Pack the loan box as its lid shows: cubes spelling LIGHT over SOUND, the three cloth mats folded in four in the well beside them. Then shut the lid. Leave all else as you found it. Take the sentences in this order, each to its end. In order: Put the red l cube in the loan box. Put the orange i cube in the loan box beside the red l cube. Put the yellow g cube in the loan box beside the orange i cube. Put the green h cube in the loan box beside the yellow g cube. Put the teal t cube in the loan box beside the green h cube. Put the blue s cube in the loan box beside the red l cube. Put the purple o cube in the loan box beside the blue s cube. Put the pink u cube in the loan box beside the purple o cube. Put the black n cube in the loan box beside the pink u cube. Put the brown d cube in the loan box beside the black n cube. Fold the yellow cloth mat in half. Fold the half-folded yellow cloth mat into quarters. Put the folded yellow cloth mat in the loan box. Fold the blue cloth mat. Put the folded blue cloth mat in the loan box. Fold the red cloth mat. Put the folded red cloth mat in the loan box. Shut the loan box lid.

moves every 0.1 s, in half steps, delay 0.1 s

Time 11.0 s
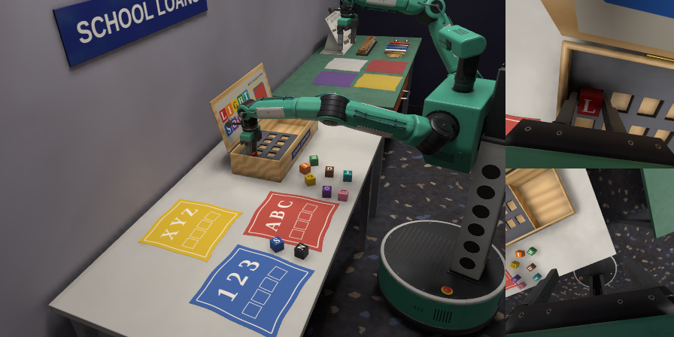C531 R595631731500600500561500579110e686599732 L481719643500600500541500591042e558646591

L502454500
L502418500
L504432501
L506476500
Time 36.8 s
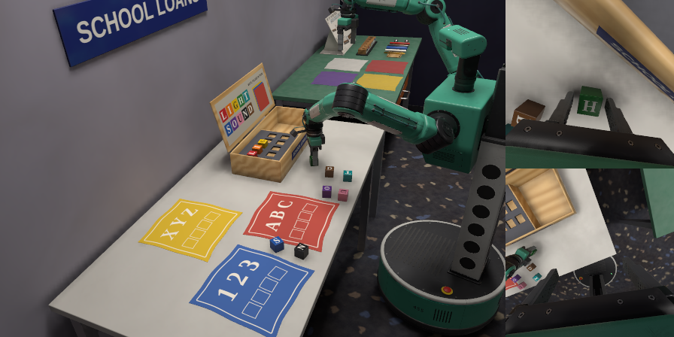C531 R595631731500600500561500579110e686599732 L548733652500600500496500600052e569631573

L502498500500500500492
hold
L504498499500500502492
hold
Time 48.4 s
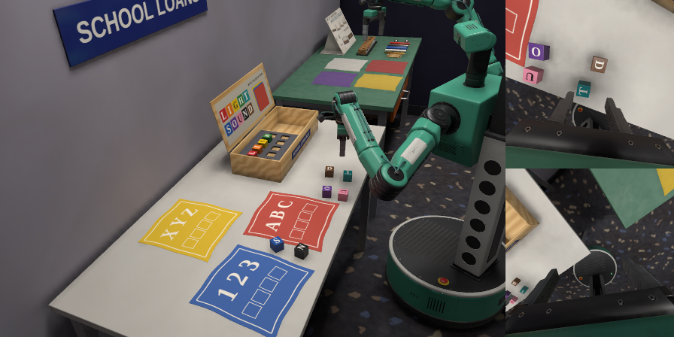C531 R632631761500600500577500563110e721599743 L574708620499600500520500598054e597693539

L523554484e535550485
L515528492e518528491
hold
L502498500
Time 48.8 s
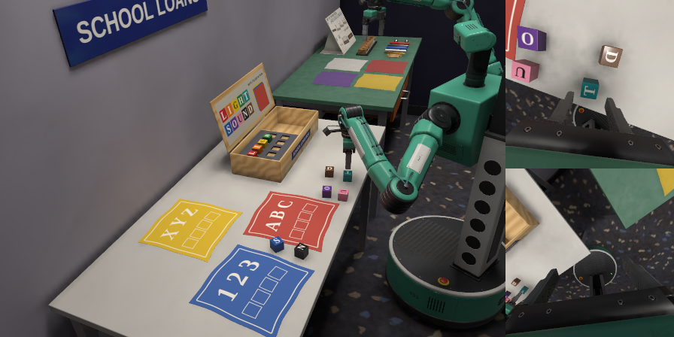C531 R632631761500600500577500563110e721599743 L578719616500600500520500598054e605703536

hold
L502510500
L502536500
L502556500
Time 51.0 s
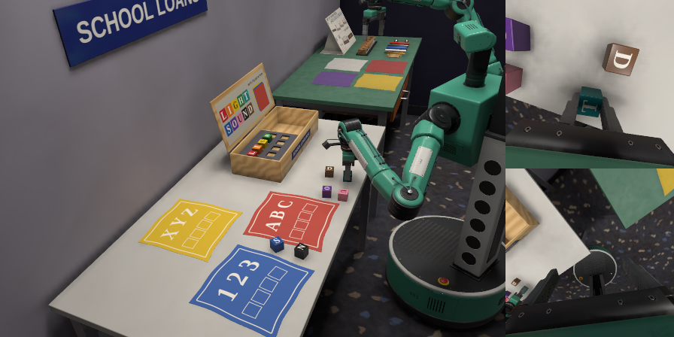C531 R632631762500600500577500563110e721599743 L578733616500600499519500598034e610708534

L496418507500502500500
L484414520500514500500
L473432531500526500500
L463442542500532500500
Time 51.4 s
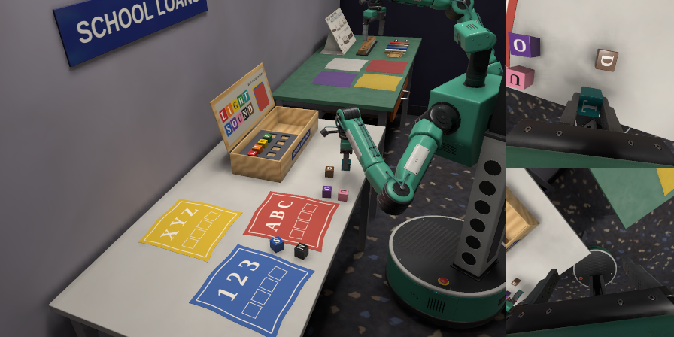C531 R632631762500600500577500563110e721599743 L576720619500600500526500597034e603705538

L457448550500534500500
L453452553500536502500
L453452551500536502500
L455454552500538502500
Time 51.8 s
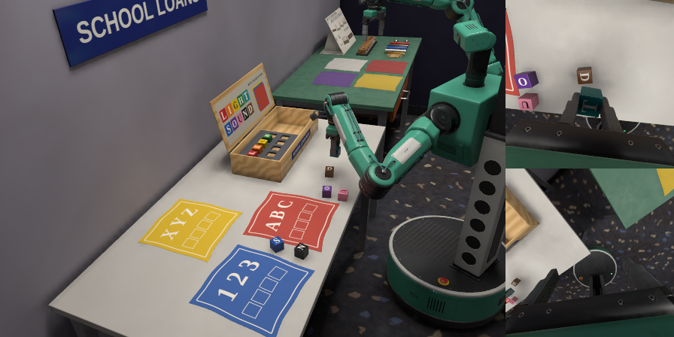C531 R632631762500600500577500563110e721599743 L566709629500600500550500587034e589694547

L455458552500538500500
L453468553500536500500
L453482553500536502500
L451492553502536501500
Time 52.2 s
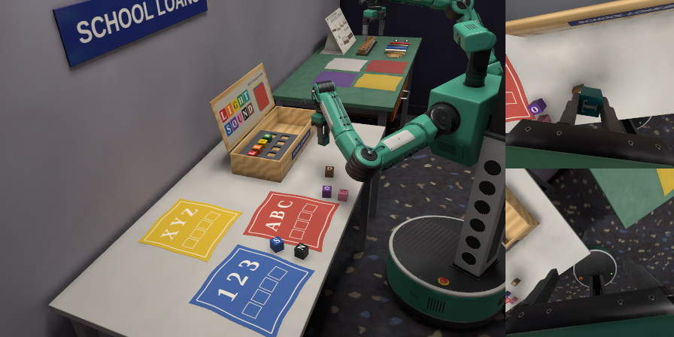C531 R632631762500600500577500563110e721599743 L555702641501600499571500570034e579682556

L451496553502536501500
L452496555500536502500
L452498555500538502500e477446549
L451498553500538502500e481444548
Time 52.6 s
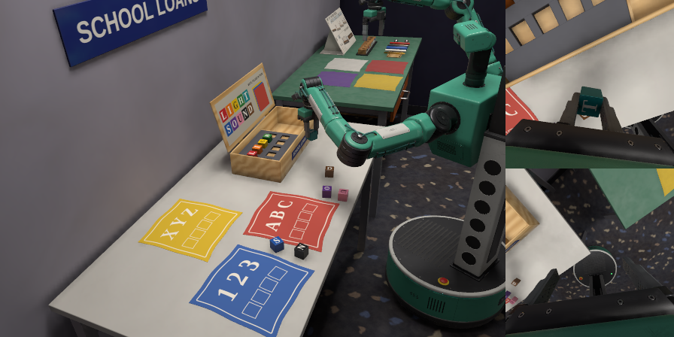C531 R632631761500600500577500563110e721599743 L544701652500600500588500548034e573672566

L451496553500536502500
L453498553500536500500
L452498555502536500500e484450562
L452498555502536501500
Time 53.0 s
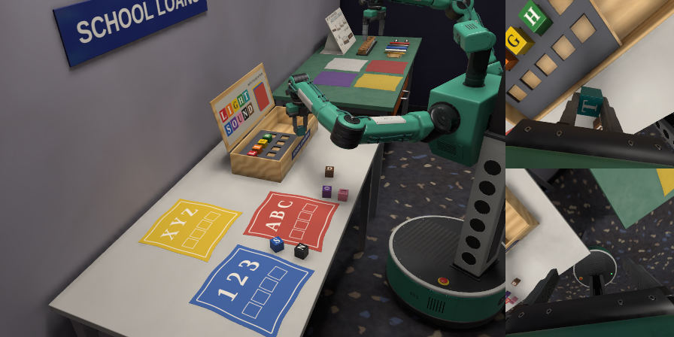C531 R632631762500600500577500563110e721598743 L533701664501600499597499522034e569661577

L453496553500536502500
L453498553500538502500
L452498555500538502500e490464577
L451498553500536502500e493468578
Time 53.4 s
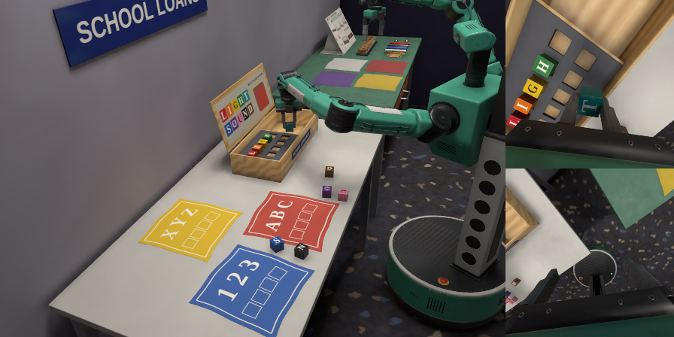C531 R632631762500600500577500563110e721598743 L522701675500600500600500495034e566653591

L451496553502536501500e491478581
L453498553502536500500e494480584
L455502550500534500500e497484587
L461516543500526502500
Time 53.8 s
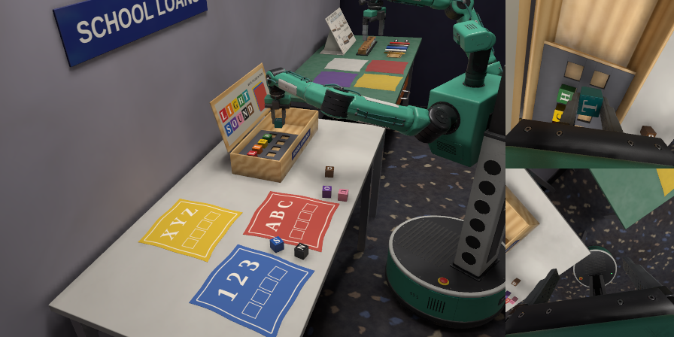C531 R632631761500600500577500563110e721598743 L511701687501600500595499469034e564647607

L471534534500516502500
L481548523500508502500
L487552516
L496536507
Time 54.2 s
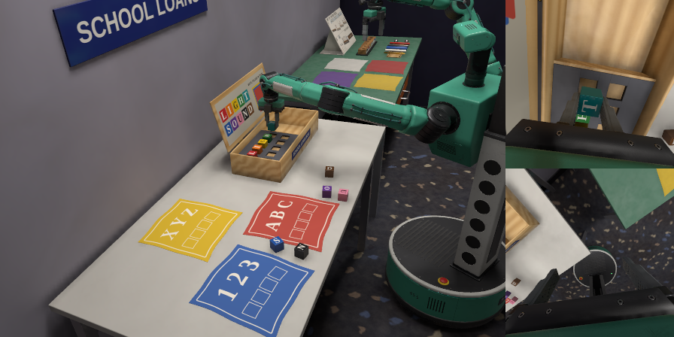C531 R632631762500600500577500563110e721598743 L505710693500600500591500459034e563649619

hold
hold
hold
L502498500
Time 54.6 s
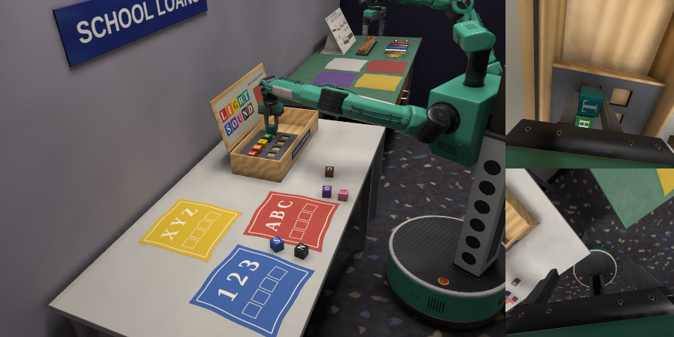C531 R632631761500600500577500563110e721598743 L505713694500600500591500459034e562650620

hold
L502504500
L504512499
L503522497e500502508
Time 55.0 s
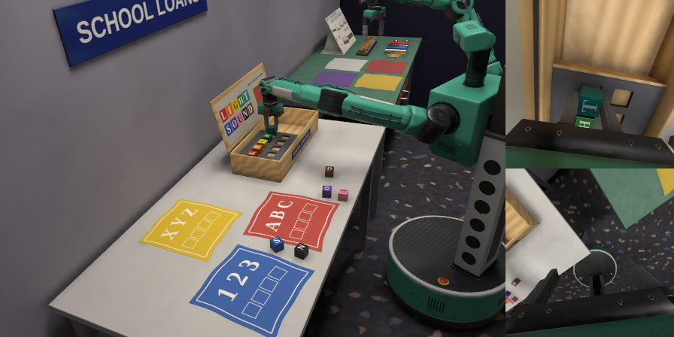C531 R632631762500600500577500563110e721598743 L504714694500600500591500459034e562651620

L501524498e500500510
L502516500e500500510
L504508499
hold
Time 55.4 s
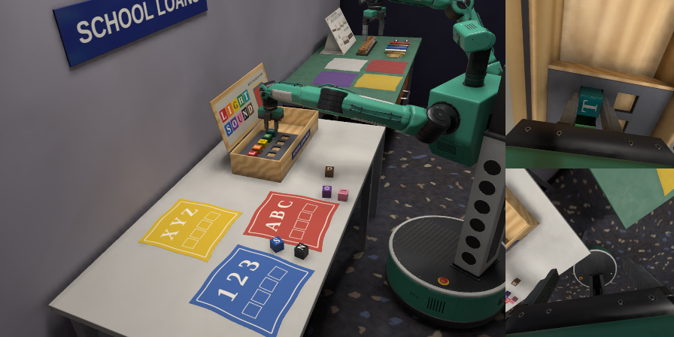C531 R632631762500600500577500563110e721598743 L504719694500600500591500459034e562651621

hold
hold
L502498500500500500510
L502498500500500500508
hold
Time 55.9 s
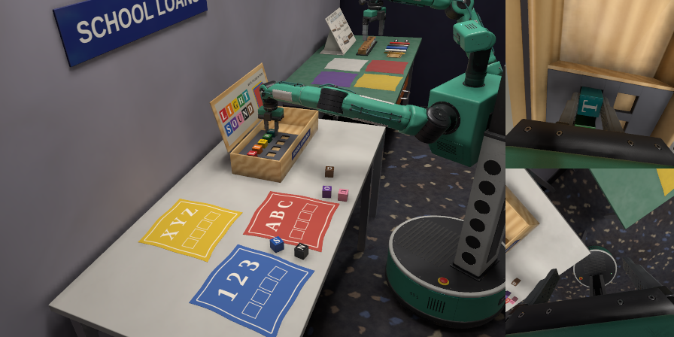C531 R632631762500600500577500563110e721598743 L504719694500600500591500459044e562651621

hold
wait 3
L504474499
L504450499
L504436501
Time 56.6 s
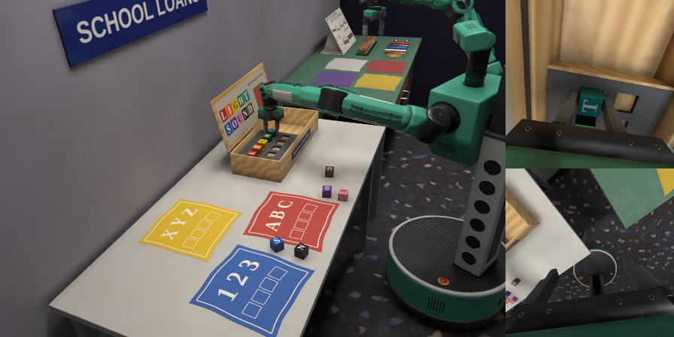C531 R632631762500600500577500563110e721598743 L504718694500600500591500459042e562650621

L504442501
L504464499
hold
hold
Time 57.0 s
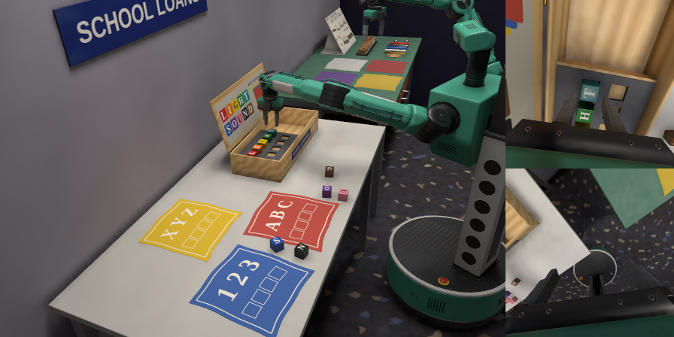C531 R632631762500600500577500563110e721598743 L504707694500600500591500459042e564646621

L502498500
L502492493500498500512
L507472463500490500500
L509452430500482500500
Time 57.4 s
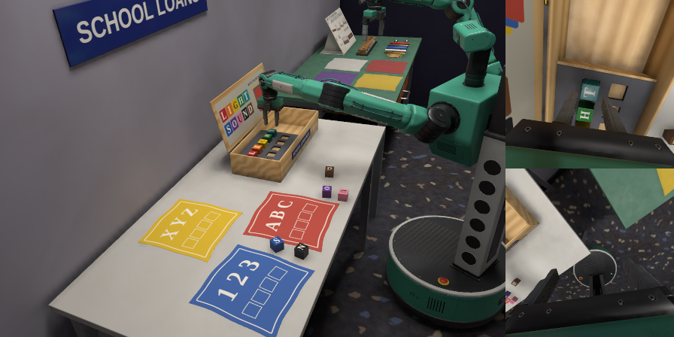C531 R632631762500600500577500563110e721598743 L504707693500600500591500459043e564646621

L510448407500476500500
L510458399498474500500
L507472397498474499500
L507480395498472499500
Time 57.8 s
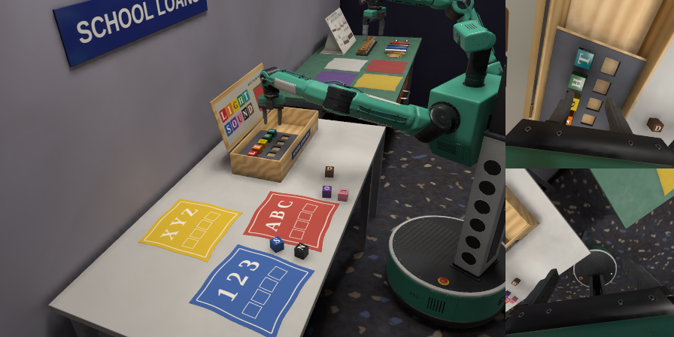C531 R632631761500600500577500563110e721598743 L506697676500600500597500474054e566643604

L506484393498472499500
L506484391496472499500
L506482391495474497500
L506482391495474497500
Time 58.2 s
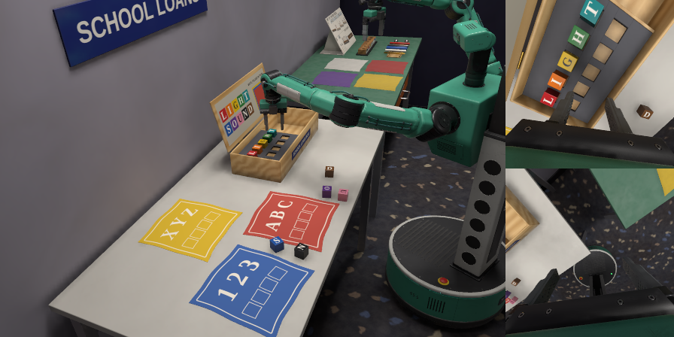C531 R632631761500600500577500563110e721598743 L507694654501600499600499494054e570647585

L506484393496472499500
L506482393496472499500
L506482393498474499500
L505482396498474499500
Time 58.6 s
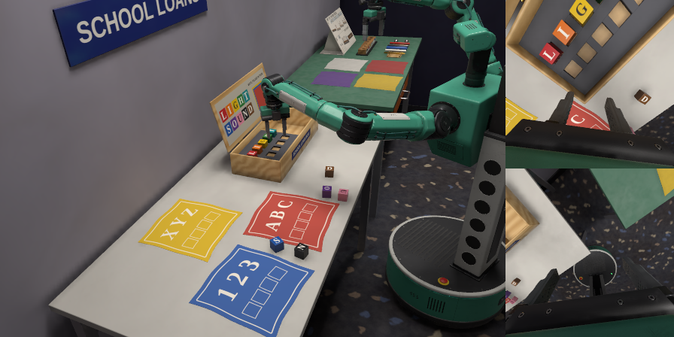C531 R632631762500600500577500563110e721598743 L508691631502600497599498515054e574656570

L505486412496478499500
L504488435496484499500
L505490445496486499500e508518484
L506490449498486499500e512498483
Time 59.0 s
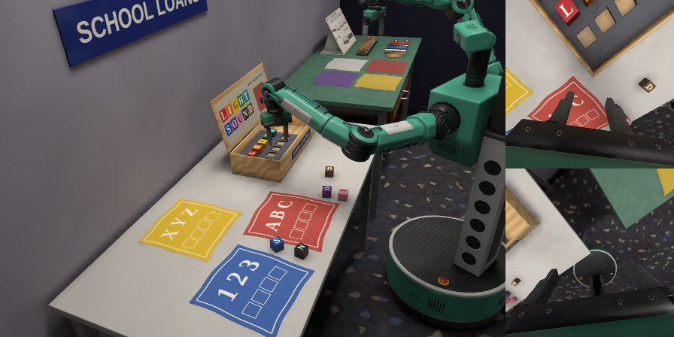C531 R632631761500600500577500563110e721598743 L509688612504600496595498530054e576666562

L505488447498486499500e519484479
L504486443498486499500e521478478
L504488443498486499500e523480478
L506490441498486500500e525480475
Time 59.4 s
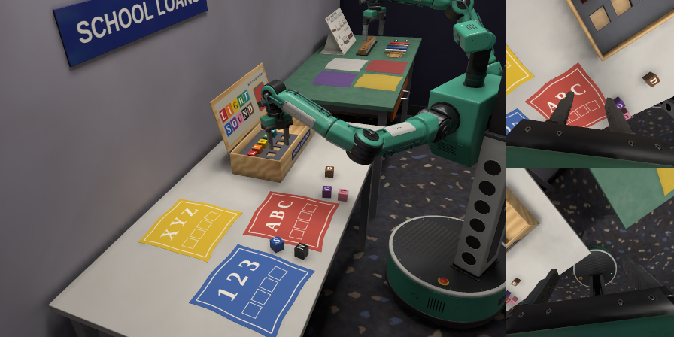C531 R632631762500600500577500563110e721599743 L509687601505600495592497539054e580666558

L508488424498482500500e532460471
L509484403496476499500e548434468
L510482390496472499500e551416475
L508484391498472499500e550418486
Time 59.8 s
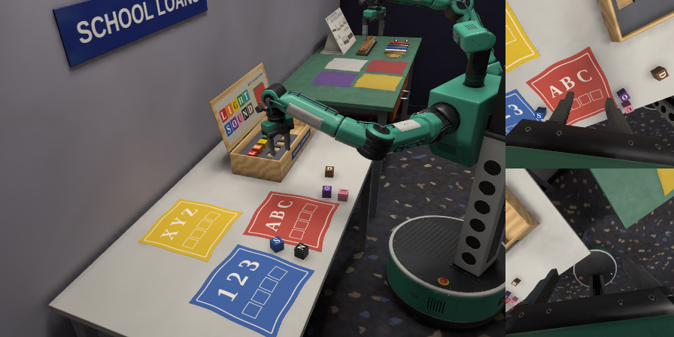C531 R632631762500600500577500563110e721599743 L510684585506600495586497552054e588657551

L506484391498472499500e543424498
L507482395496474499500e531434507
L506480393496474499500e520458507
L507480395498474499500e507488502
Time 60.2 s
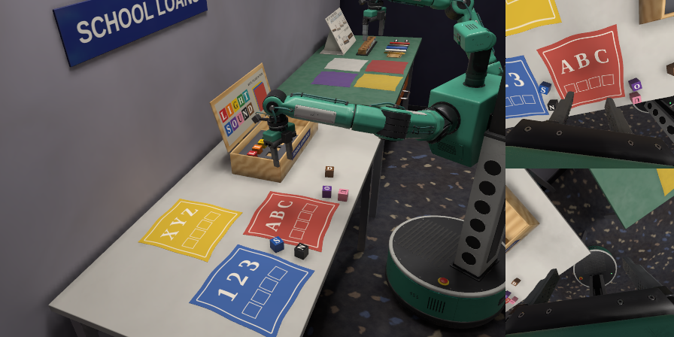C531 R632631762500600500577500563110e721599743 L511681562509599494573498568054e598641549

L506482393498472499500e499502502
L506484393496472499500
L507484395496474499500
L507484397496474499500
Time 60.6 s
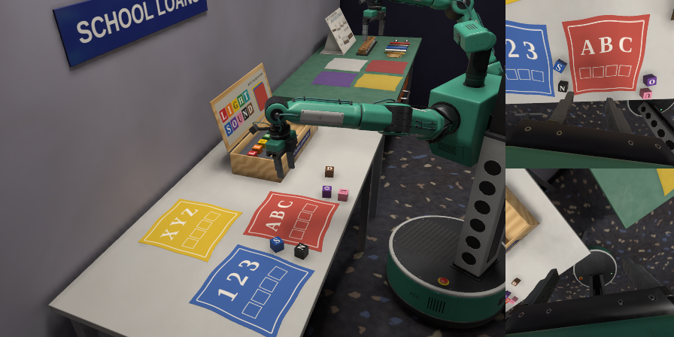C531 R632631761500600500577500563110e721599743 L512678540511599495558498581054e598639550

L505486412496478499500
L504488427496480499500
L503490437498484499500
L505494455498488500500
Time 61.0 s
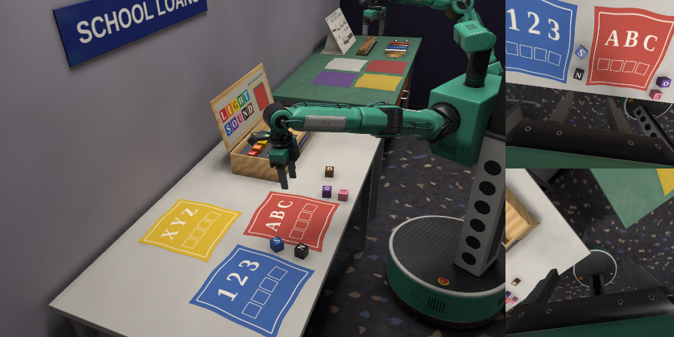C531 R632631761500600500577500563110e721599743 L513675520512599495543499590054e592642554

hold
L505498497
hold
hold
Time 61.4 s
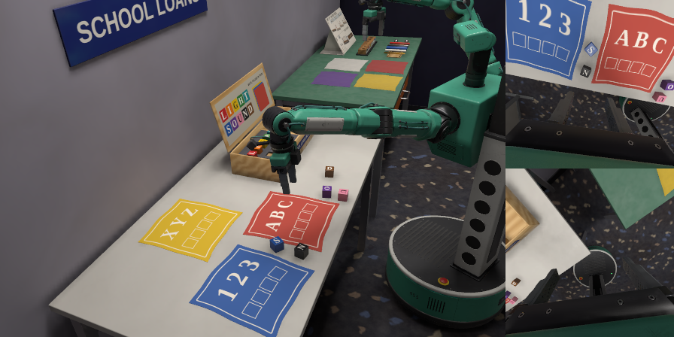C531 R632631761500600500577500563110e721599743 L513674514512599495538500592054e587645558

hold
hold
hold
L507500502
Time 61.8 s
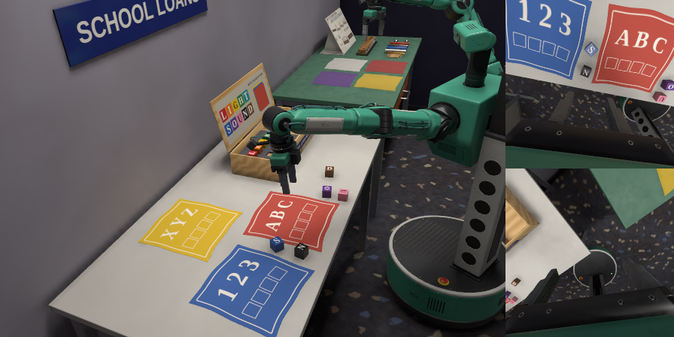C531 R632631762500600500577500563110e721599743 L513674515512599495539500592054e587645558

hold
hold
hold
L494526501502514501500
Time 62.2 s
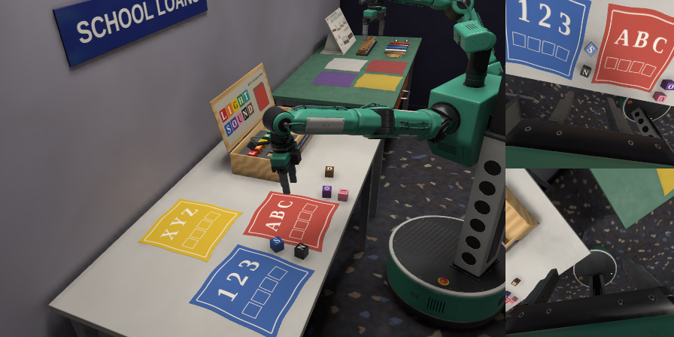C531 R632631761500600500577500563110e721599743 L514674515512599495539500592054e588645557

L484556504505530505500
L481572505505536505500
L481572505506536507500e510530475
L481568507506534507500
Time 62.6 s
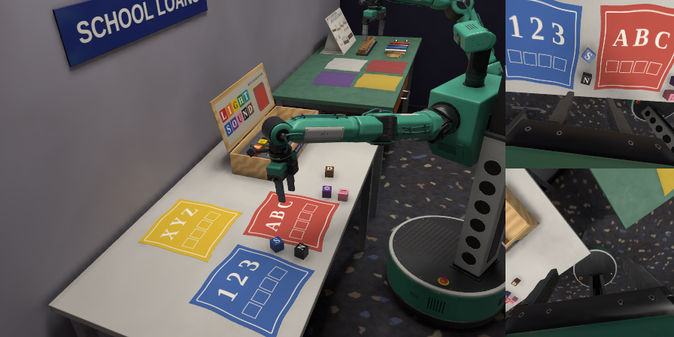C531 R632631761500600500577500563110e721599743 L510684515509599495554499584054e590649553

L481566507504534507500
L481568507504536507500
L481568505506536507500
L483568504506534507500
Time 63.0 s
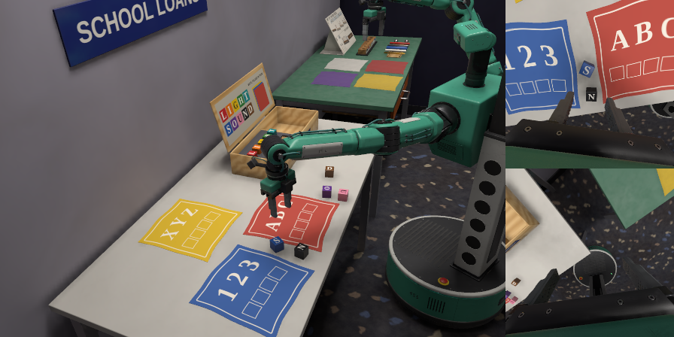C531 R632631762500600500577500563110e721599743 L505699516504600497574499568054e591656548

L484568504505530505500
L490564502503520503500
L496562501
L502536500
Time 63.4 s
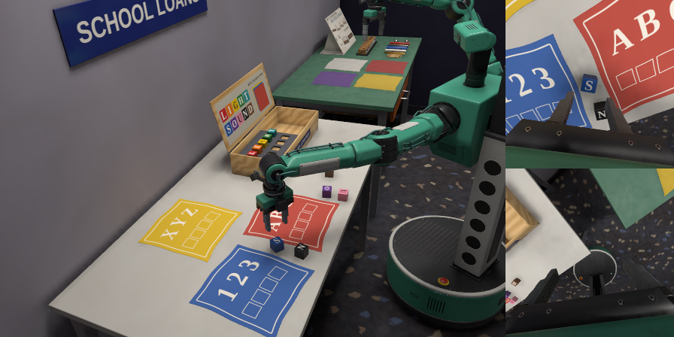C531 R632631762500600500577500563110e721599743 L501714517500600500586500550054e590663547

L504510501
hold
hold
hold
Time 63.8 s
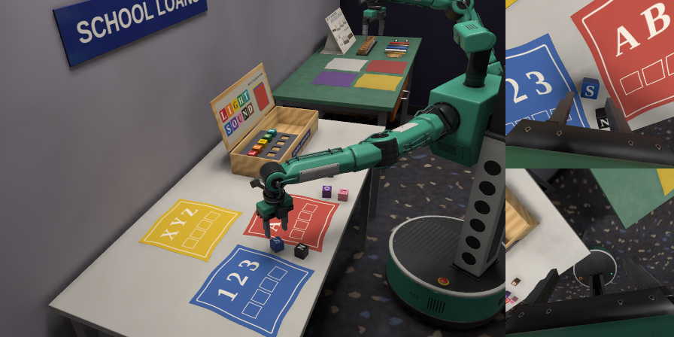C531 R632631762500600500577500563110e721599743 L501719517500600500587500550054e590665547

hold
hold
L502496500
hold
hold
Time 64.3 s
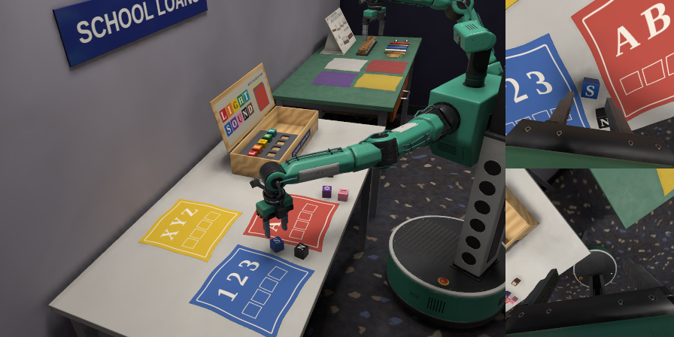C531 R632631762500600500577500563110e721599743 L501719517500600500587500550054e590665547

hold
L504524501
L504552501
L504566501
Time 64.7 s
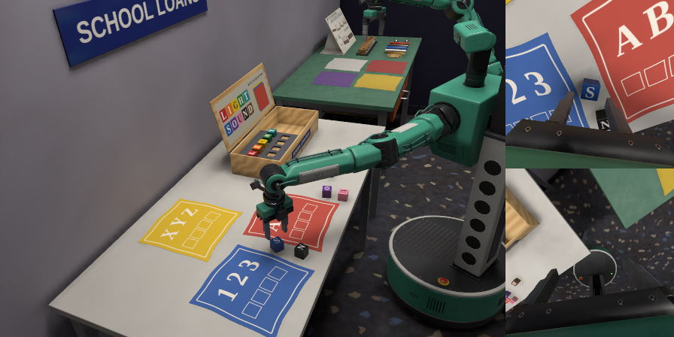C531 R632631762500600500577500563110e721599743 L501723517500600500587500550054e590666547

L504560501
L504534501
L504508501
hold
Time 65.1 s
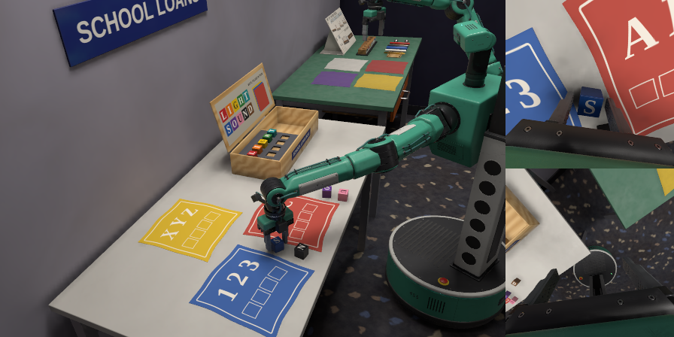C531 R632631761500600500577500563110e721599743 L501734517500600500587500550054e590669546

hold
L502498500500500500492
hold
L504496499500500500492
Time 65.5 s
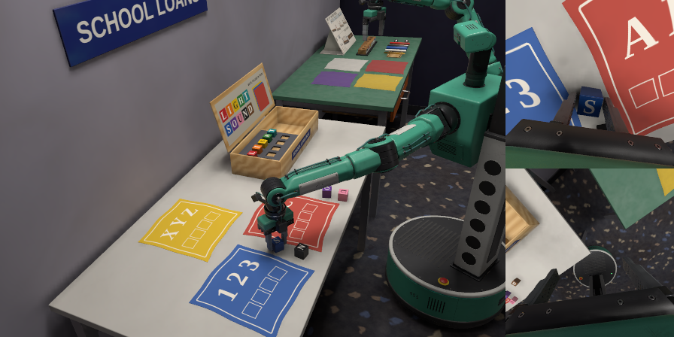C531 R632631762500600500577500563110e721599743 L501734517500600500587500550046e590669546

L504496501
L504496501500500500492
hold
L502498500500500500492
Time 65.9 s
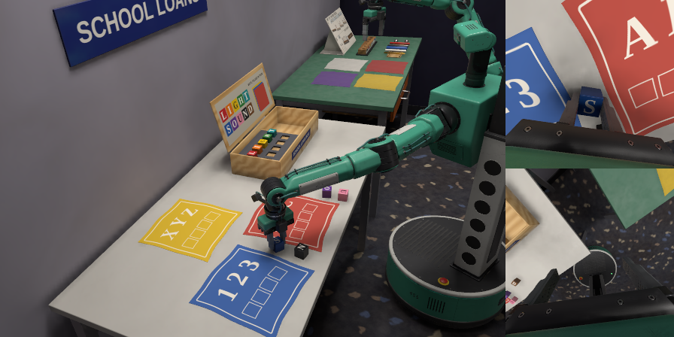C531 R632631762500600500577500563110e721599743 L501733517500600500587500550034e590669546

hold
hold
hold
L503456503e501486504
L502414510e501470506
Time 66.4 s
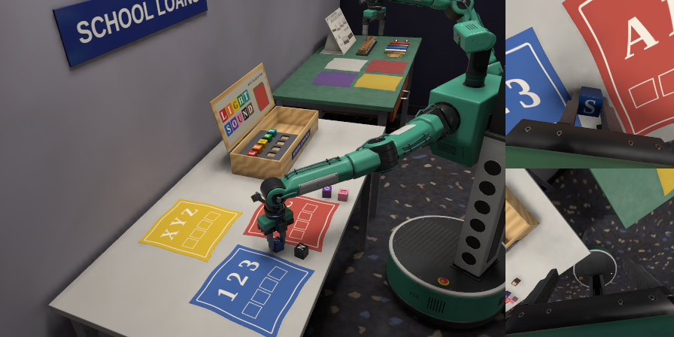C531 R632631762500600500577500563110e721599743 L501733517500600500587500550034e590669546

L504398524500492502500e506466500
L503410545500484502500e508468500
L502416559500480500500
L503424569500480500500
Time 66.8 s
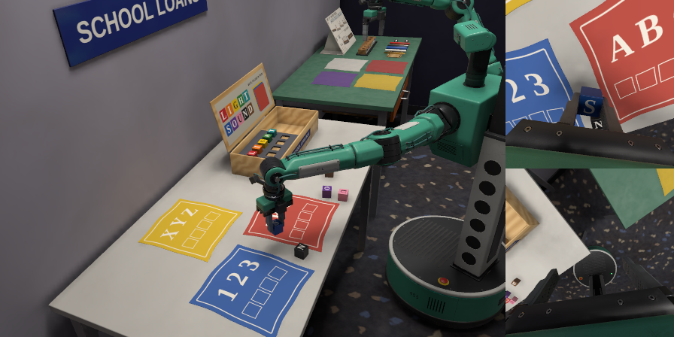C531 R632631762500600500577500563110e721599743 L501715522499600500584501555034e592661546

L500438576500482500500
L500452584502482500500
L500474593502484500500
L500490599500486500500
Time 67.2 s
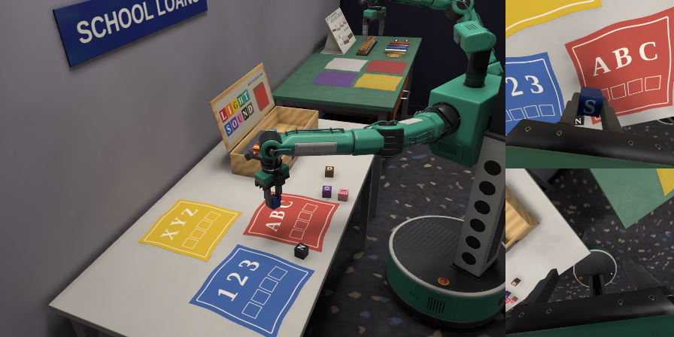C531 R632631762500600500577500563110e721599743 L500702538500600500575500566034e593655547

L499498603500486500500
L499498605502486500500e485498516
L501498603502488501500
L501496603502488501500
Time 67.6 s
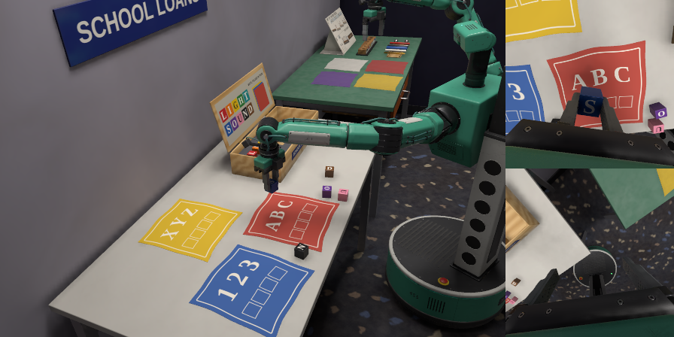C531 R632631762500600500577500563110e721599743 L499701560500600499567500574034e592653549

L501496603502488500500
L499498603500486500500
L499500603500486500500e465514533
L501496603500488502500e464504538
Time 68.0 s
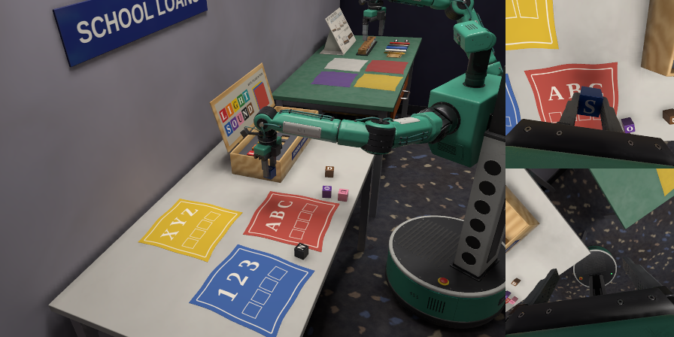C531 R632631761500600500577500563110e721599743 L498701582500600499560500580034e587656553

L500496601502488501500e469494541
L500496601502486501500e471478548
L499496603502486500500
L499496603500488500500
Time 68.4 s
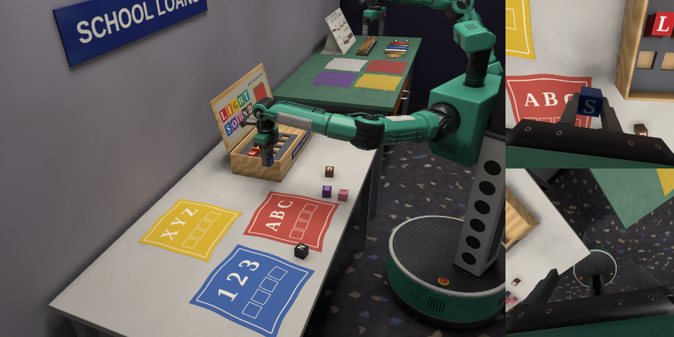C531 R632631761500600500577500563110e721599743 L497701604500600500552500586034e580653561

L498498601500488502500
L500500599502488501500
L501514580502490501500
L500530560502494501500
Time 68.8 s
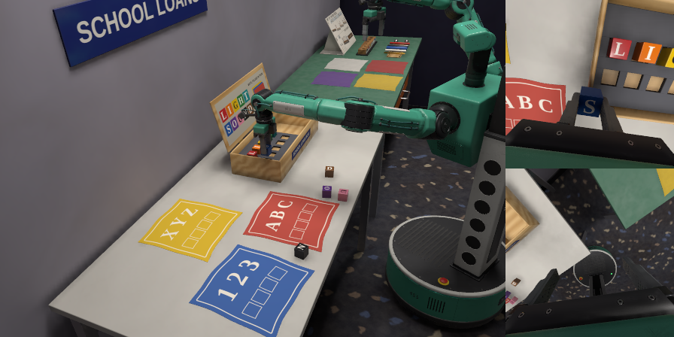C531 R632631762500600500577500563110e721599743 L496702626500600499544501590034e575645575

L501546539
L502552524
L503536512
hold
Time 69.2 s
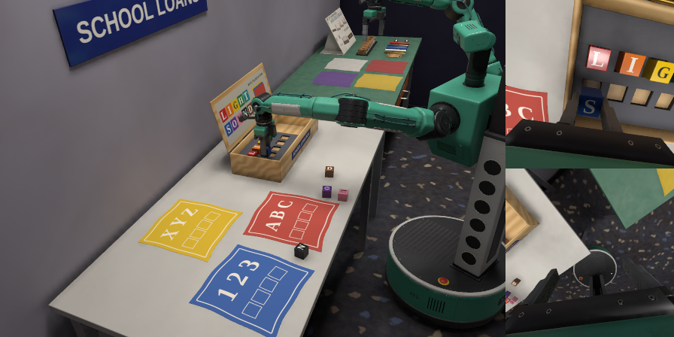C531 R632631762500600500577500563110e721598743 L496711636500600500541500591034e572645582

hold
hold
hold
hold
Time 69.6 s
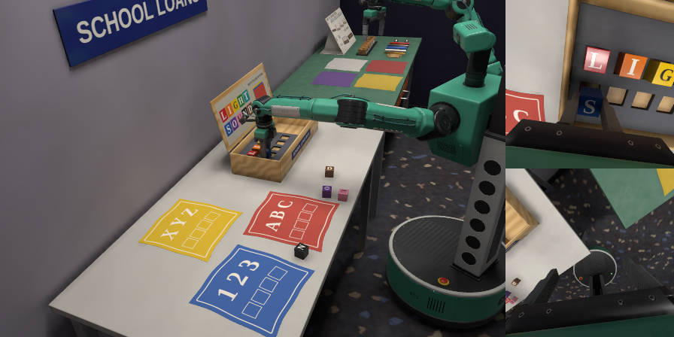C531 R632631762500600500577500563110e721598743 L496713636500600500541500591034e572646582

L502508500
L500520498
L501526498
L502522500
